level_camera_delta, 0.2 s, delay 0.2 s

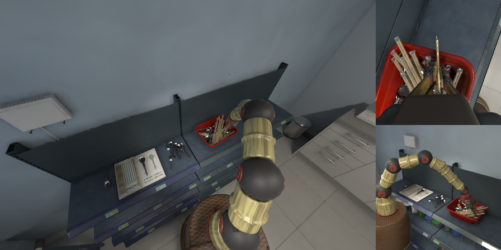R 370 866 735, 15 90 40, 76 15 -63, 4. Base. Camera 957, 0 75 66, 100 0 0

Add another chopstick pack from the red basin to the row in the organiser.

R497482497510500492496 B500500500
